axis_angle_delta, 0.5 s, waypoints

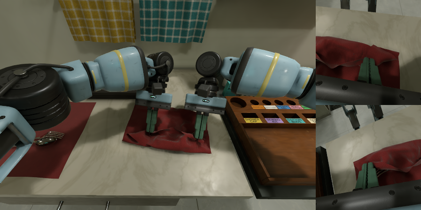R 461 -127 841, -62 13 -77, 21 98 -1, 2. L 492 25 831, -61 13 -78, 21 98 0, 2. Base. Head 0 45. Camera 228 0 1203, 71 0 -71, 0 -100 0

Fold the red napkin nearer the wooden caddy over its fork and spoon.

right position: 1.0 0.0 -0.3; rotation: 0.07 0.86 0.51 3.3; gripper: 0.0
left position: 0.4 0.0 -0.2; rotation: 0.12 0.73 0.67 2.7; gripper: 0.0
base: 0.0 0.0 0.0
